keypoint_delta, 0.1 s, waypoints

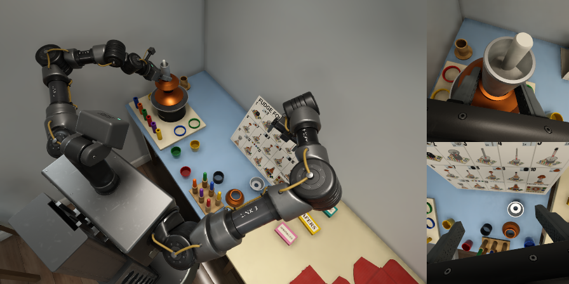R 305 779 534, -3 97 23, 77 17 -61, 110. L -202 834 940, 57 68 45, 62 0 -78, 52. Base. Camera 1867, 3 83 55, 100 -4 0

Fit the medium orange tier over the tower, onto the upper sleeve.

R500500499 L499523500496500506506500493 B500500501
